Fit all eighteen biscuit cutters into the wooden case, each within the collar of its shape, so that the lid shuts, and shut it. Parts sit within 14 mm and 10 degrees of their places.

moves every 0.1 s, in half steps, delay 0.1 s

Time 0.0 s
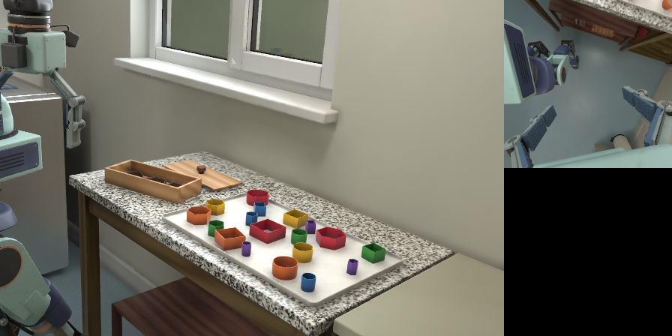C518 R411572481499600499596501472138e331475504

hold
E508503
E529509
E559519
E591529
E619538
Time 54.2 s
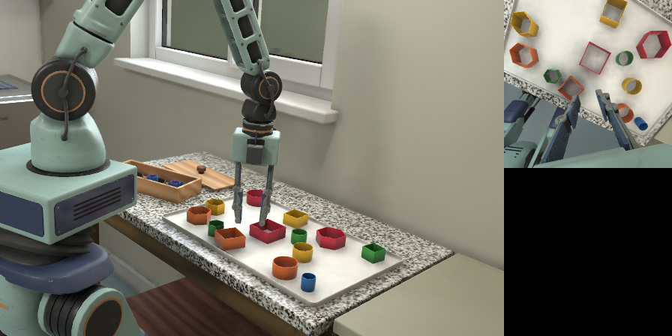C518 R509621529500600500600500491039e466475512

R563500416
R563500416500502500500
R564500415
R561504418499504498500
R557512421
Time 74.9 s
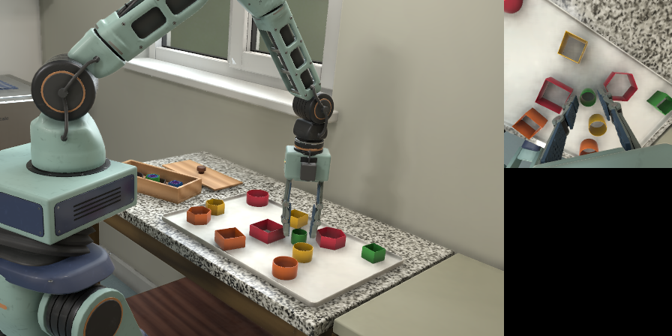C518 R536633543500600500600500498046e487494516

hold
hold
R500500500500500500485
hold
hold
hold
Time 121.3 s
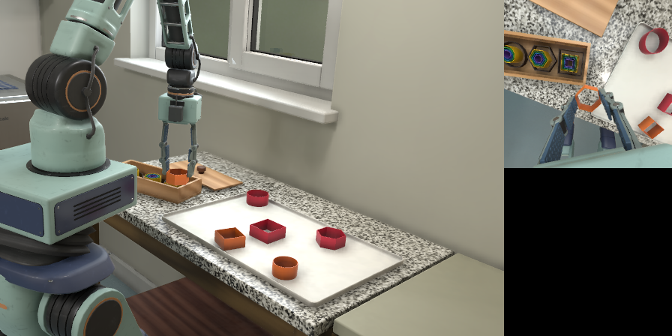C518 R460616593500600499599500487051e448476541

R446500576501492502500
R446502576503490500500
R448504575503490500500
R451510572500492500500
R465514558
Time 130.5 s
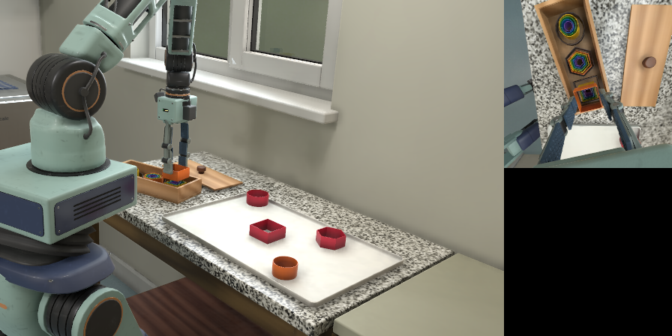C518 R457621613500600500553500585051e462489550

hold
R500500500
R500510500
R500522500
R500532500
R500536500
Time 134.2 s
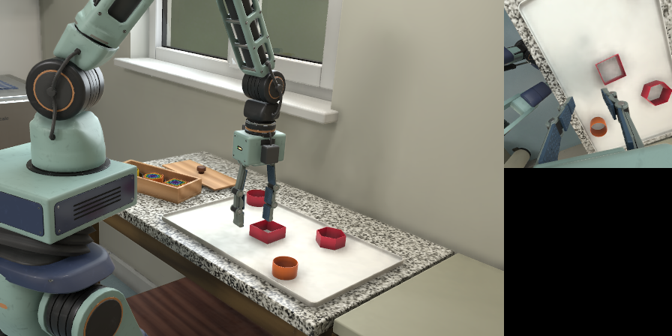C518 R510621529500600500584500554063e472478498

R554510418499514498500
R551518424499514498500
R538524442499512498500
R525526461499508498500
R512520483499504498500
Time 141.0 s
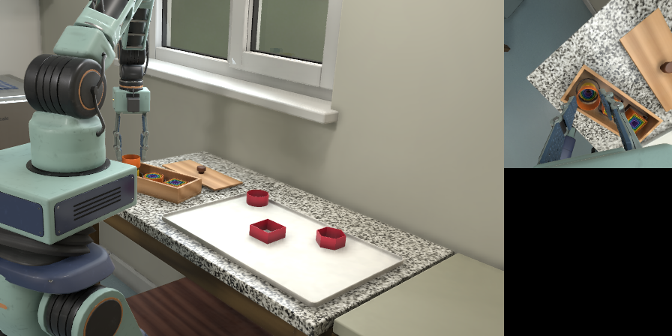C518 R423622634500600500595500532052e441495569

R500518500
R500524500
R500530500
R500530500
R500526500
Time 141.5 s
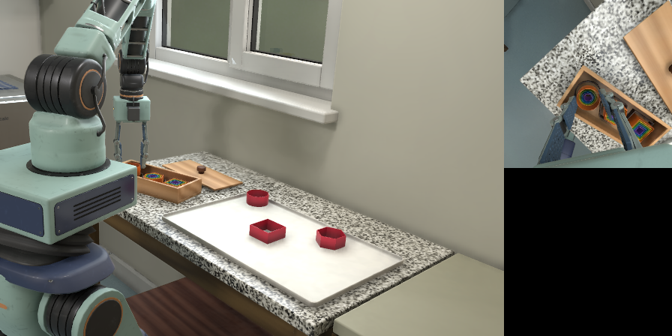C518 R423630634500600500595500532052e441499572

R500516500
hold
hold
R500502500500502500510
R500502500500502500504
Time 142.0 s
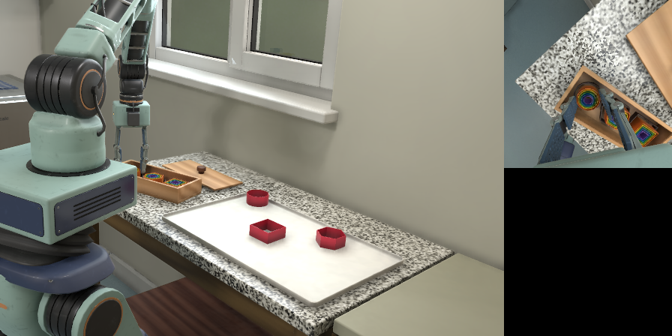C518 R423631634500600500595500532052e440500573

R500498500
R500476500
R506454498
R531448487
R560460478500502500509
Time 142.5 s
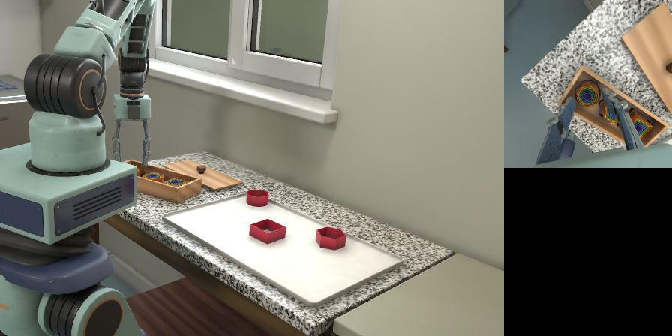C518 R424625634500600500595500532059e440498571

R586478472
R600492466498502501500
R605498464498504501500
R605500464500504500500e554494465
R605500464e554498465
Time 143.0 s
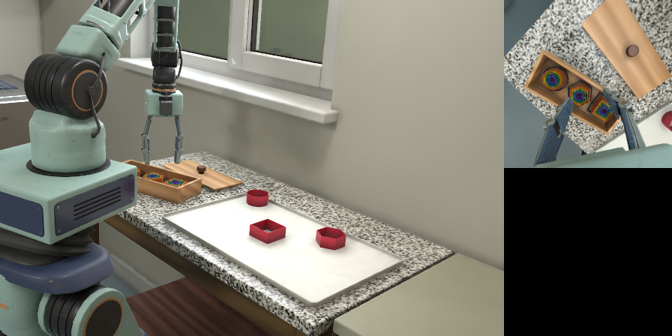C518 R449621625499600500596500529071e452492561

R604500465499502498500
R605500464499504498500
R605500464500504500500
R605500464500504500500
R605500464
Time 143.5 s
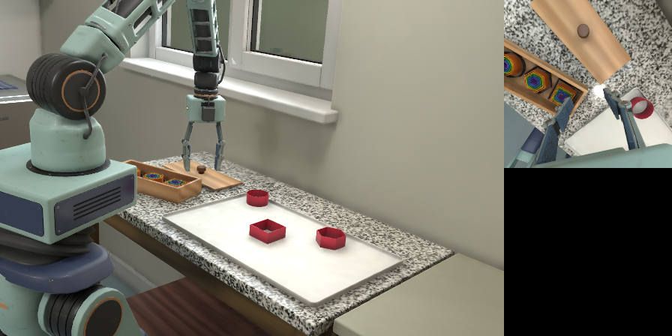C518 R478621615499600500596500526071e465492551

R604500465500502500500
R607502466500504500500
R598510468
R585520471500504497500
R565526477
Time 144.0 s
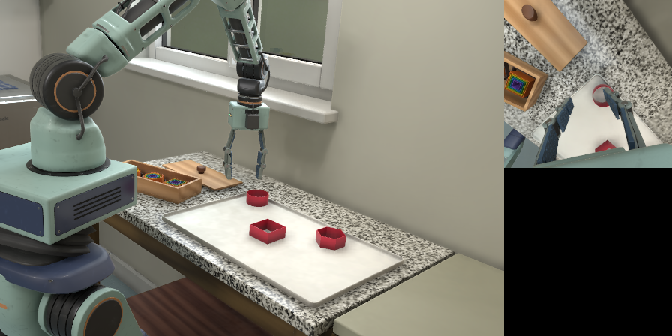C518 R506622605499600500597501524071e477496543

R542528485
R522520495
R507510502
R500504503
R498502501500502500500
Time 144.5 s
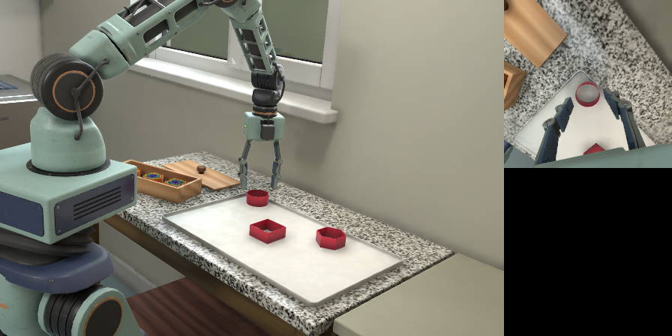C518 R514627603500600500597500523071e482501543

hold
R500500500500500500500
R500502500
R499512498
R497520500e508512501
R498520501
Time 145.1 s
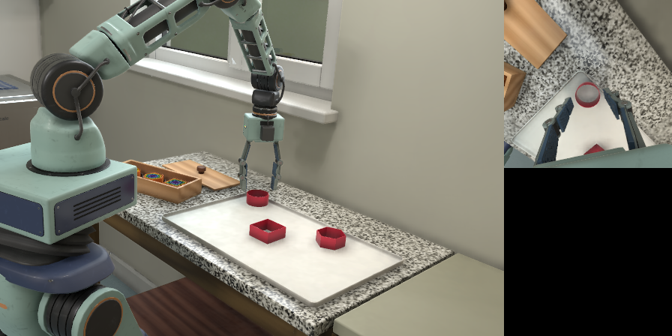C518 R514629603500600500597500522071e483503543

R500514500
R500508500
hold
hold
hold
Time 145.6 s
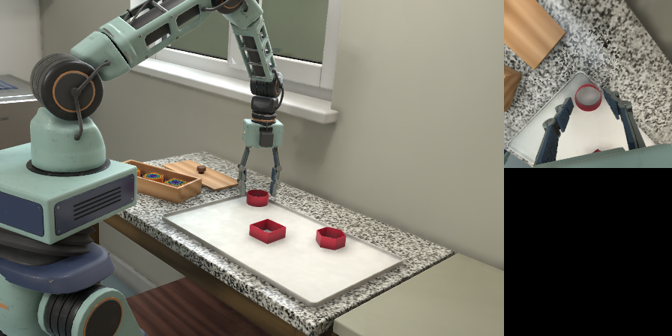C518 R514632603500600500597500522071e484504544

R500500500500500500485
hold
hold
hold
hold
R500500500500500500494
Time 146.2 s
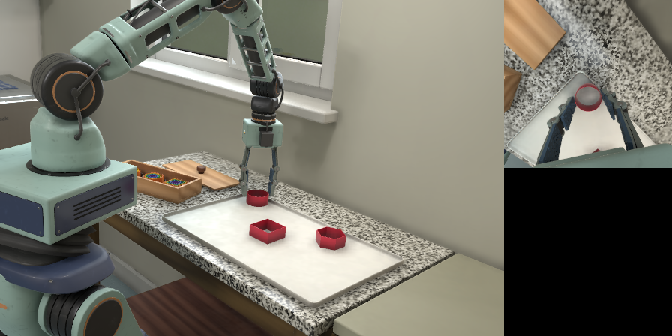C518 R514632603500600500597500522060e484504544

R500488500
R500464500
R491442502
R477430506500498500500
R452440514500496500500
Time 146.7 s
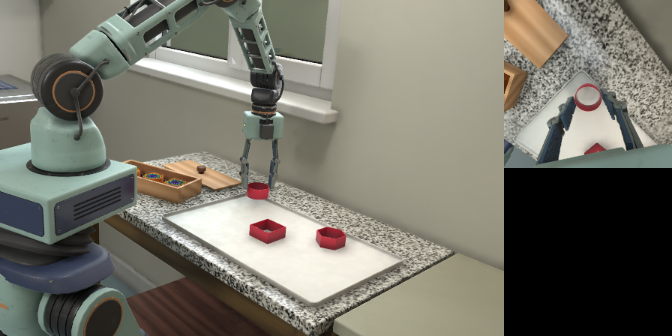C518 R513625603500600500597500522060e482500542

R424464524
R405484530498498501500
R399494532498496501500
R400500534
R399500532500498500500
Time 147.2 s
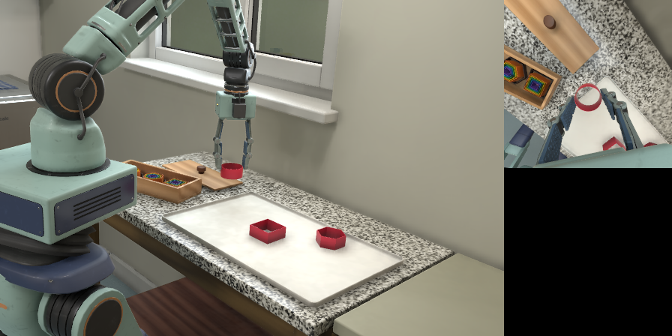C518 R493616610500600500597500525060e471491544

R399500532500496500500
R399500532e466496525
R399500532
R401500531498496501500
R399500532
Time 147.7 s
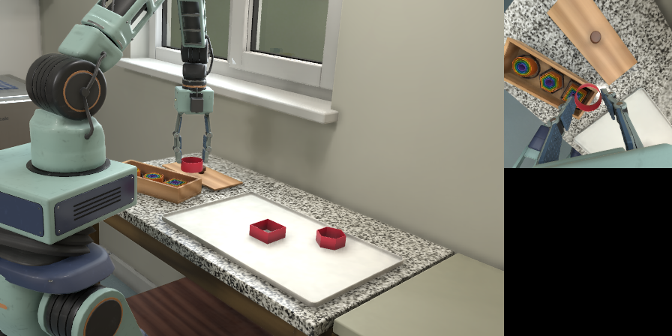C518 R465616619501600500596499527060e460488552

R399500532501496502500
R399500532501496502500
R402500532
R406504531500498500500
R414510528501498502500
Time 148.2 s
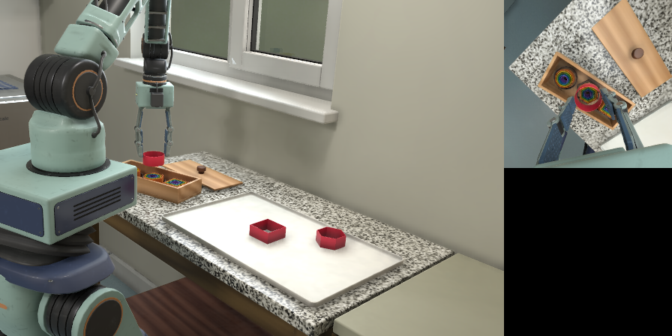C518 R438616628500600500595500531060e448490561

R435516523501498502500
R464520517
R486518512
R495512507
R500506503
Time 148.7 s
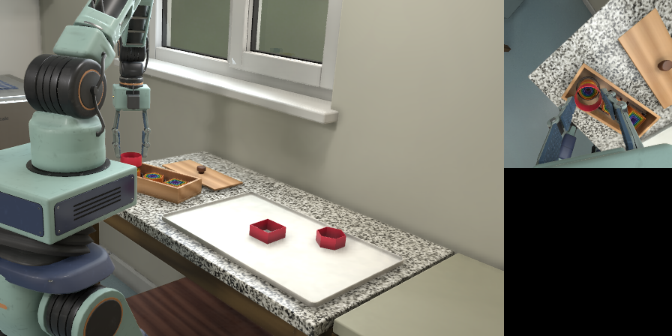C518 R423620633500600500595500532060e441494568

hold
hold
R500500500
hold
R500504500
R500512503
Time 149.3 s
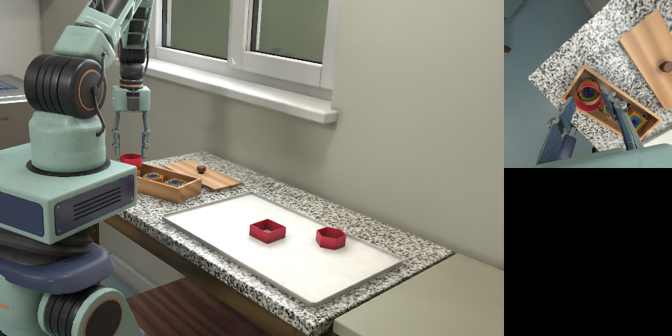C518 R423621634500600500595500532060e441494568

R500518503
R501518502
R501520502
R500526500
R500530500
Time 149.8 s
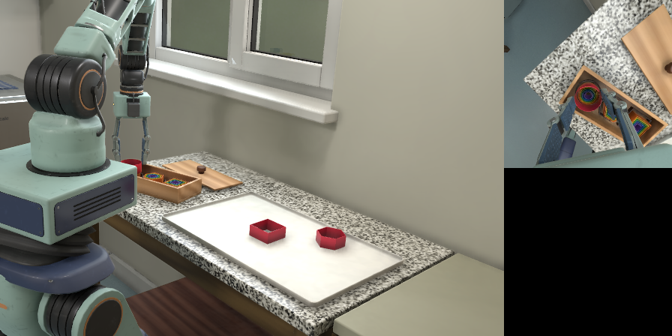C518 R423627634500600500595500532060e441498571

R500530500
R500522500
R500510500
hold
hold
R500504500500500500510
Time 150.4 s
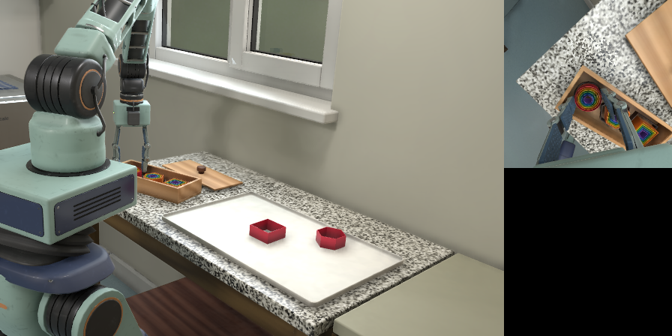C518 R423631634500600500595500532060e441500573

hold
R500490500
R500464500
R513450487500498500500
R537454466500494500493
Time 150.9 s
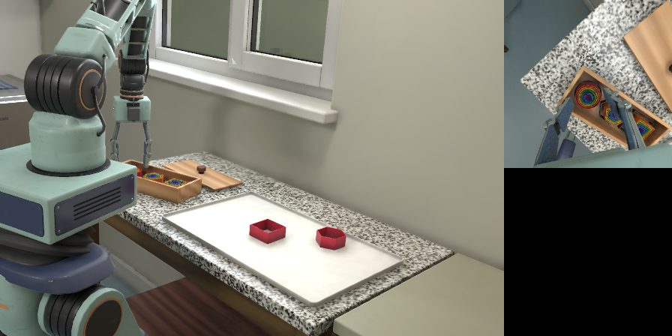C518 R423626634500600500595500532070e441499571

R561470449500490500500e538462452
R574486436500490500500e546466449
R577496430500490500508e544470450
R580500431499490498500e540474451
R579500432499490498500
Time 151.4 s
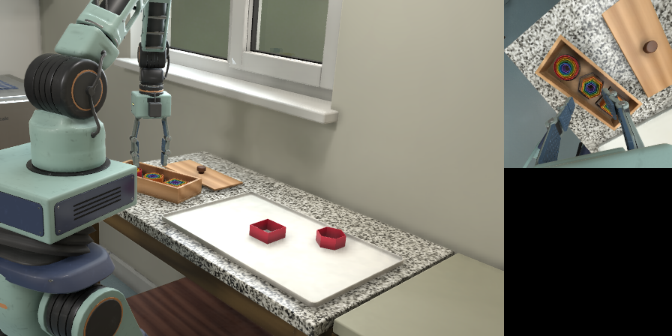C518 R441621618500600501592500540068e450488558

R579500432498490501500
R580500431498490501500
R582500429499492498500
R580500431499492498500
R579500429499490498500
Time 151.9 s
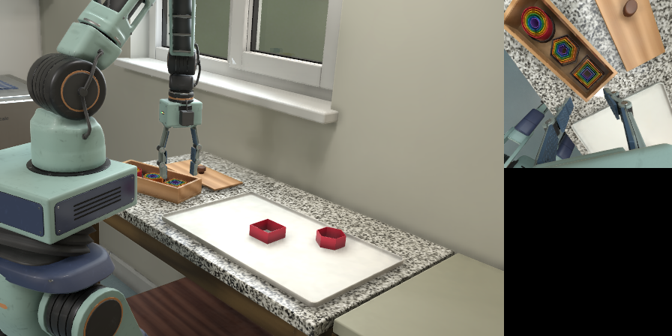C518 R463621599500600500588500548071e460483544

R580500431500490500500
R579500432500490500500
R580500431499490498500
R579500432499490498500
R579500432500492500500
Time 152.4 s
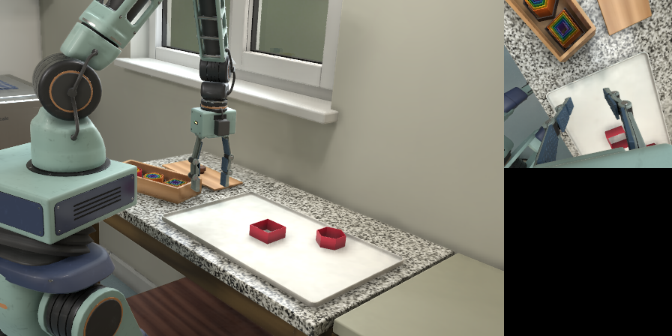C518 R486621578500600500582500557071e470481527

R580500431500492500500
R579500432499490498500e529508444
R580500431499490498500
R579506432499490498500
R572514437500490500500
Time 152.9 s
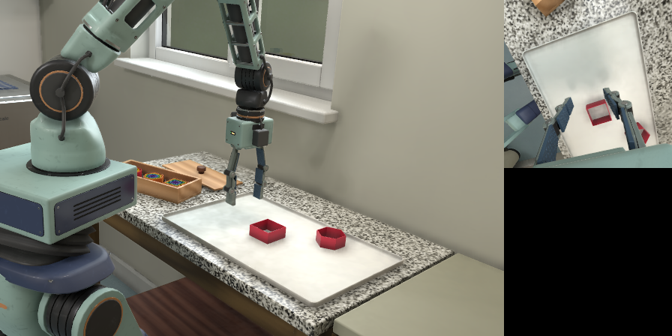C518 R508621559500600500576500565071e478483511

R560524447500492500500
R545530460499494498500
R525524480499496498500
R509514495
R502506499
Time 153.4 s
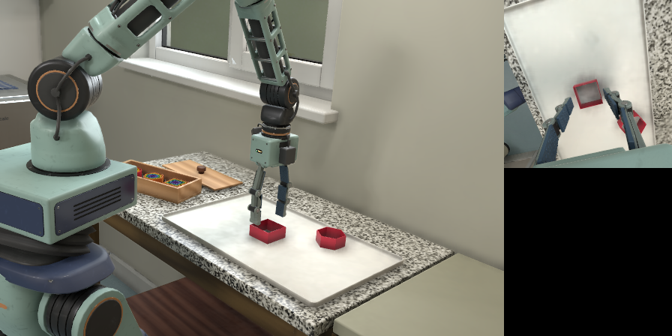C518 R518627550499600500573500568071e484488506

hold
hold
hold
R498512501
R497522500
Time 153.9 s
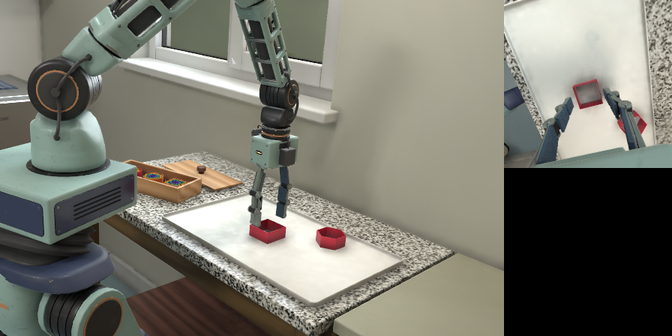C518 R518628550500600500573500568071e484488506

R497522500
R500516500
hold
hold
hold
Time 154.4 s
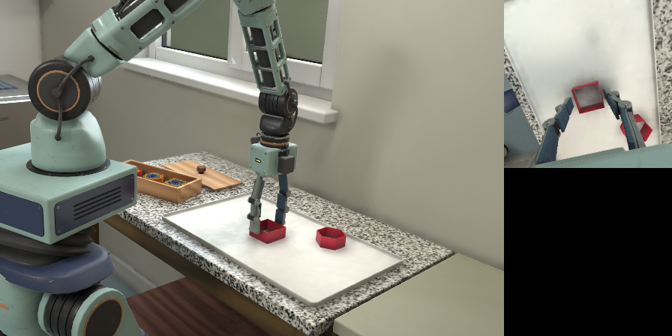C518 R518632550500600500573500568071e486491508

R500500500500500500485
hold
hold
hold
R500496500
R500476500500500500495
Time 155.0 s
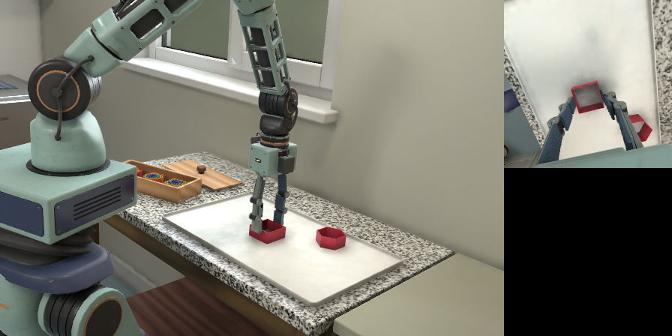C518 R518632550500600500573500568059e486491508

R496452501500498500500
R486436512500496500500
R474432525500492500500
R452452548498490501500
R434474568498490501500
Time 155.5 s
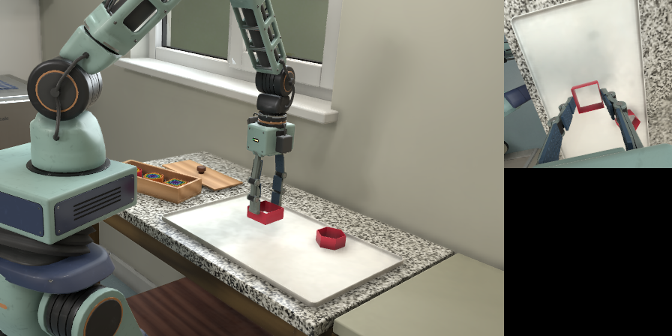C518 R515619552500600500571500571059e479483506

R426492577500492500500
R425498578500492500500
R425500578501490502500e490502545
R423502577501490502500e493506545
R423502577501492502500
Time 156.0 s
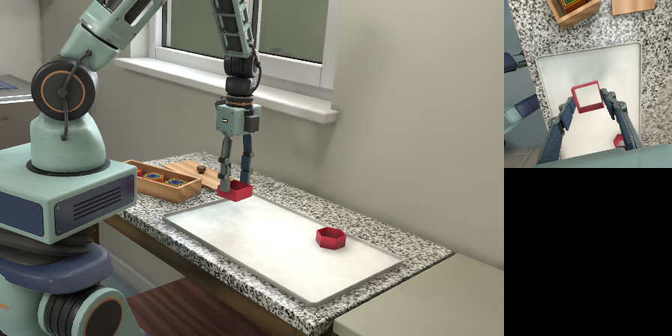C518 R496616573500600500564500577059e473480518

R423500580500490500500
R425500578500490500500
R425500578501492502500
R425500576501492502500
R426502577501490502500
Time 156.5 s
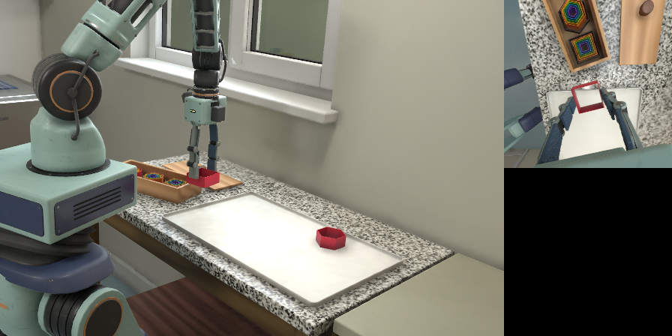C518 R475616594500600499558501582059e469483533

R431508570500492500500
R442512559502494499500
R461516540
R478518524
R492516509501500502500
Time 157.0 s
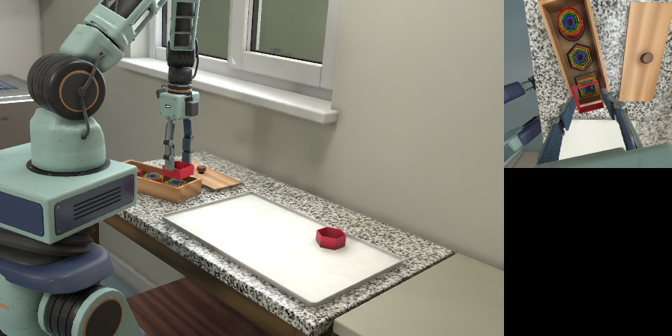C518 R458618611501600499552500585059e464488548

R498510501
R500504500
hold
hold
R500510500
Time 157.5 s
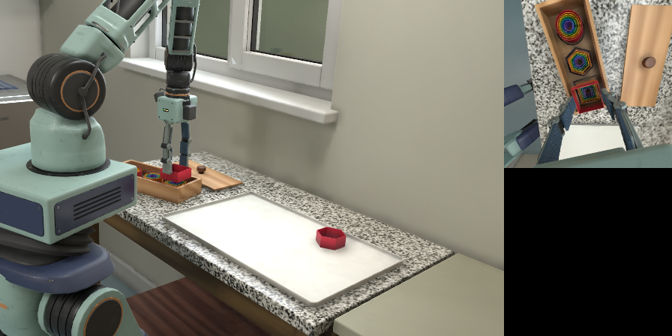C518 R457621613500600500552500585059e464490550

R500522500
R500532500
R500536500
R500536500
R500530500
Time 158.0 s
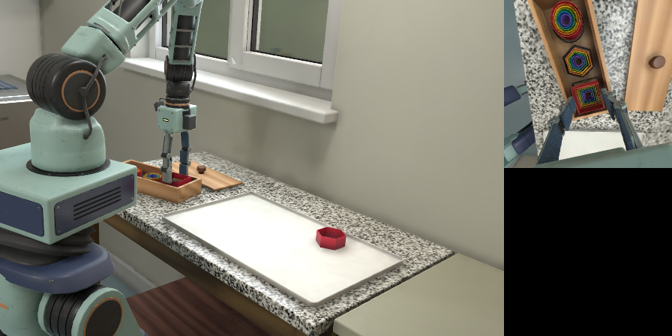C518 R457628613500600500552500585059e465493553

R500518500
hold
hold
R500502500500498500510
R500502500500500500503
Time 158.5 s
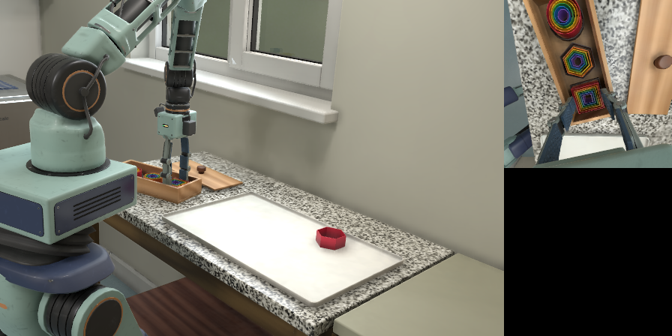C518 R457631612500600500552500585059e466495555

R500488500e505496491
R500464500
R515452490502504499500
R541456471500512500500
R567470455500520500509
